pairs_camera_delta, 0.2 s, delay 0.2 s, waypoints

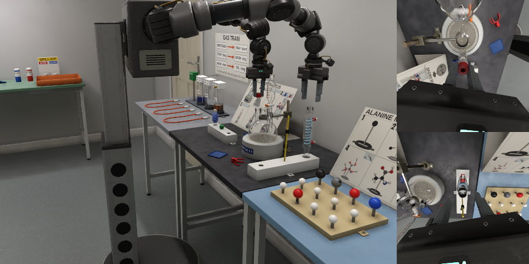R 446 -137 1434, 1 96 30, 61 23 -76, 54. L 273 -173 1643, 1 95 30, -99 5 -13, 22. Base. Camera 601, -1 -95 -30

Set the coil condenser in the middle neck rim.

R: position x=+0 y=+37 z=+12 grip=-15 | L: position x=+0 y=+20 z=+7 rotation rx=-0.1 ry=+0.0 rz=-0.1 grip=-6 | base forward=+0 left=+0 turn_left=+0.0
